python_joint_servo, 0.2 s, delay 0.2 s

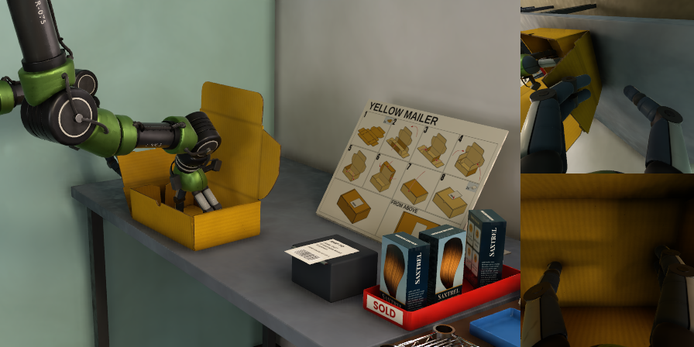R joints -14 6 75 40 -70 80, 513 -49 817, 23 1 -97, 15 -99 2, 126, tips 0 -76 145, 12 74 147, -12 76 146. L joints 14 -11 103 2 -72 -100, 458 219 889, 31 -60 -73, 16 80 -59, 47, tips 0 33 145, 12 -31 147, -12 -31 146. Torso joints 755. Base. Camera -318 -1533 1398, 54 80 -27, 83 -56 0
right.servo_j([-0.246, 0.096, 1.314, 0.706, -1.215, 1.391])
right.gripper.move(0.126)
right.move_thumb(0.000, -0.076, 0.145)
right.move_index(0.012, 0.074, 0.147)
right.move_middle(-0.012, 0.076, 0.146)
left.servo_j([0.251, -0.196, 1.795, 0.038, -1.250, -1.752])
left.gripper.move(0.047)
left.move_thumb(0.000, 0.033, 0.145)
left.move_index(0.012, -0.031, 0.147)
left.move_middle(-0.012, -0.031, 0.146)
torso.move(0.755)
base.move(0.000, 0.000, 0.000)

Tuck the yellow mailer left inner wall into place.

right.servo_j([-0.246, 0.099, 1.292, 0.707, -1.202, 1.381])
right.gripper.move(0.119)
right.move_thumb(0.000, -0.073, 0.147)
right.move_middle(-0.012, 0.070, 0.149)
left.servo_j([-0.040, -0.198, 1.915, -0.205, -1.392, -1.427])
left.move_index(0.012, -0.032, 0.146)
left.move_middle(-0.012, -0.032, 0.146)
